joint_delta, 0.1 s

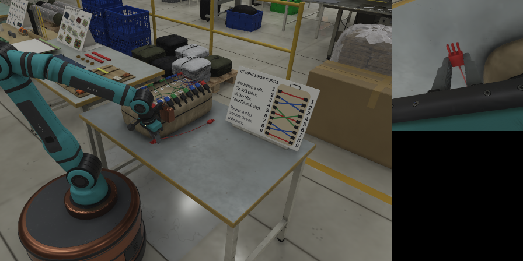R joints 24 -25 138 11 57 -50, 398 -112 67, 23 8 -97, -34 94 0, 22. Camera 107 -1217 884, 34 76 -56, 91 -41 0

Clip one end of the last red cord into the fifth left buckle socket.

R499495484488528511478
